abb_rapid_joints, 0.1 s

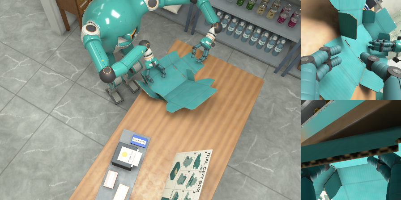R joints 114 46 -76 125 57 -96 22, 494 -27 23, 60 0 -80, 12 99 8, 60, tips 0 -39 146, 12 38 147, -12 38 147. L joints 63 85 -33 91 147 -59 62, 556 241 82, 22 -88 -42, -63 -46 62, 33, tips 0 25 145, 12 -25 146, -12 -24 146. Torso joints 384. Base. Camera 1151 -694 1572, -32 31 -89, 63 78 4
T_ROB_R: MoveAbsJ [113.6,45.8,-76.4,125.1,56.5,-95.8,22.1], vmax, fine, tool0;
T_ROB_R: g_MoveTo 59.8;
T_ROB_R: Set_thumb [0.0,-38.9,145.7];
T_ROB_R: Set_index [11.5,38.1,146.7];
T_ROB_R: Set_middle [-11.5,38.0,146.9];
T_ROB_L: MoveAbsJ [63.4,85.2,-33.4,91.4,146.7,-58.8,61.8], vmax, fine, tool0;
T_ROB_L: g_MoveTo 32.9;
T_ROB_L: Set_thumb [0.0,25.5,145.2];
T_ROB_L: Set_index [11.5,-24.6,146.4];
T_ROB_L: Set_middle [-11.5,-24.5,146.2];
Set_torso [383.6];
Set_base [0.0,0.0,0.0];

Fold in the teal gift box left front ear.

T_ROB_R: MoveAbsJ [113.1,45.8,-76.8,124.6,56.3,-95.1,21.9], vmax, fine, tool0;
T_ROB_R: g_MoveTo 60.5;
T_ROB_R: Set_thumb [0.0,-37.7,146.2];
T_ROB_R: Set_index [11.5,41.2,147.9];
T_ROB_R: Set_middle [-11.5,37.5,146.9];
T_ROB_L: MoveAbsJ [55.1,84.9,-24.5,93.5,145.4,-63.0,50.7], vmax, fine, tool0;
T_ROB_L: g_MoveTo 33.0;
T_ROB_L: Set_thumb [0.0,25.7,145.3];
T_ROB_L: Set_index [11.5,-24.4,146.4];
T_ROB_L: Set_middle [-11.5,-24.6,146.2];
Set_torso [380.7];
Set_base [0.0,-0.1,0.0];
